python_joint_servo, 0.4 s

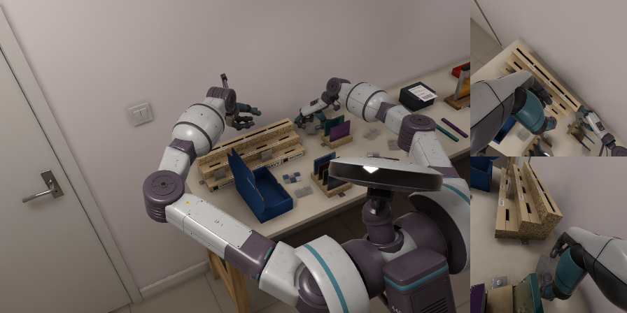R joints 106 34 -79 43 110 -61 -54, 975 -315 26, 0 2 -100, 60 80 1, 25, tips 24 26 134, 25 88 135, 9 55 80. L joints 133 36 -97 85 104 -61 122, 871 10 301, 4 -87 -49, -45 -46 76, 32, tips 22 -32 153, 29 -84 154, 6 -84 154. Torso joints 421. Base. Camera -408 534 1361, 70 -23 -67, -41 -91 -11
right.servo_j([1.852, 0.598, -1.372, 0.751, 1.925, -1.062, -0.948])
right.gripper.move(0.025)
right.move_thumb(0.024, 0.026, 0.134)
right.move_index(0.025, 0.088, 0.135)
right.move_middle(0.009, 0.055, 0.080)
left.servo_j([2.321, 0.626, -1.701, 1.490, 1.820, -1.062, 2.125])
left.gripper.move(0.032)
left.move_thumb(0.022, -0.032, 0.153)
left.move_index(0.029, -0.084, 0.154)
left.move_middle(0.006, -0.084, 0.154)
torso.move(0.421)
base.move(0.000, 0.000, 0.000)

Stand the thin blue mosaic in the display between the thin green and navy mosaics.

right.servo_j([1.925, 0.729, -1.389, 1.006, 1.900, -0.953, -0.588])
right.gripper.move(0.010)
right.move_thumb(0.024, 0.033, 0.132)
right.move_index(0.026, 0.082, 0.134)
right.move_middle(0.009, 0.056, 0.079)
left.servo_j([2.287, 0.538, -1.688, 1.404, 1.875, -1.104, 2.212])
left.move_thumb(0.022, -0.031, 0.153)
left.move_middle(0.006, -0.085, 0.154)
